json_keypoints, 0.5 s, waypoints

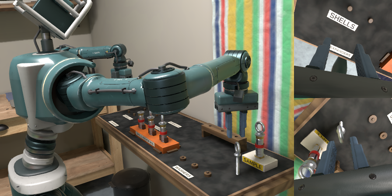R 440 -425 146, -1 0 -100, -89 46 1, 26. L 405 297 144, 1 0 -100, 25 -97 1, 42. Base. Camera -151 -1025 484, 44 86 -25, 88 -48 -8
{"right": {"points": [441.0, -425.2, 265.6, 460.4, -435.4, 145.4, 419.6, -414.5, 145.7]}, "left": {"points": [404.3, 297.4, 263.8, 412.7, 266.9, 144.0, 397.2, 327.0, 143.7]}, "base": [0.0, 0.0, 0.000]}

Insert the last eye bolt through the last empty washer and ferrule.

{"right": {"points": [443.8, -429.4, 218.2, 463.2, -440.0, 98.0, 422.6, -418.8, 98.3]}, "left": {"points": [404.4, 297.5, 263.7, 412.8, 267.0, 143.9, 397.3, 327.1, 143.6]}, "base": [-0.2, 0.2, 0.000]}
